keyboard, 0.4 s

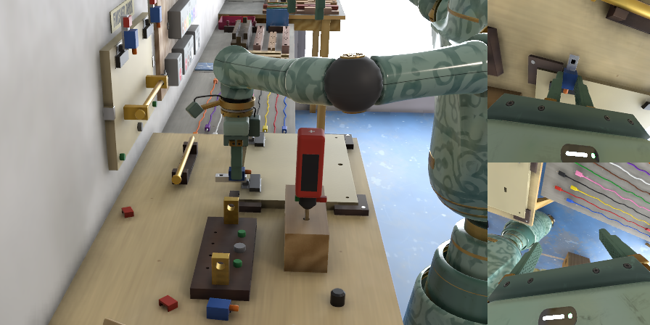R 157 312 1768, 0 100 -1, -51 1 86, 110. L -12 541 1274, 0 100 0, 3 0 100, 23. Base. Camera 593, 0 38 92, 100 0 0

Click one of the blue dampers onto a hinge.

L> r11 z13
